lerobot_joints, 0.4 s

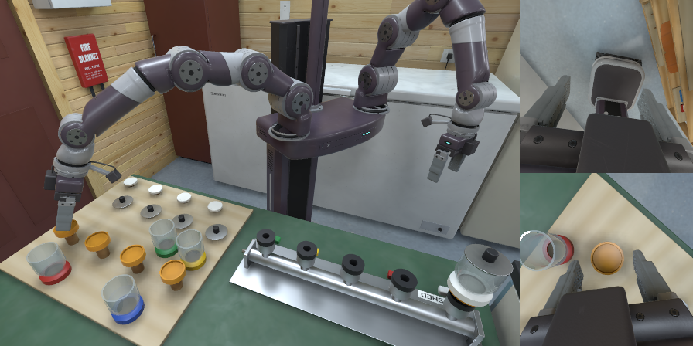R joints 94 54 16 49 0 36 0, 17 -827 96, -3 -42 -91, -100 7 0, 70. L joints -9 16 24 110 0 30 9, 391 133 95, 0 0 -100, 0 -100 0, 94. Torso joints 662. Base. Camera 696 -672 537, -72 42 -54, 51 86 -2
{"right_j1.pos": 94.0, "right_j2.pos": 54.0, "right_j3.pos": 16.1, "right_j4.pos": 48.8, "right_j5.pos": 0.2, "right_j6.pos": 35.9, "right_j7.pos": -0.2, "right_grip.pos": 75, "left_j1.pos": -9.3, "left_j2.pos": 15.8, "left_j3.pos": 24.5, "left_j4.pos": 110.3, "left_j5.pos": 0.0, "left_j6.pos": 29.5, "left_j7.pos": 9.3, "left_grip.pos": 100, "t1.pos": 662.1, "forward.pos": 0.0, "left.pos": 0.0, "turn_left.pos": 0.0}

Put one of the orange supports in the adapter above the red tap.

{"right_j1.pos": 93.9, "right_j2.pos": 56.6, "right_j3.pos": 15.4, "right_j4.pos": 46.8, "right_j5.pos": 0.2, "right_j6.pos": 36.0, "right_j7.pos": -0.2, "right_grip.pos": 75, "left_j1.pos": -9.3, "left_j2.pos": 15.8, "left_j3.pos": 24.5, "left_j4.pos": 110.3, "left_j5.pos": 0.0, "left_j6.pos": 29.5, "left_j7.pos": 9.3, "left_grip.pos": 100, "t1.pos": 662.1, "forward.pos": 0.1, "left.pos": 0.1, "turn_left.pos": 0.0}
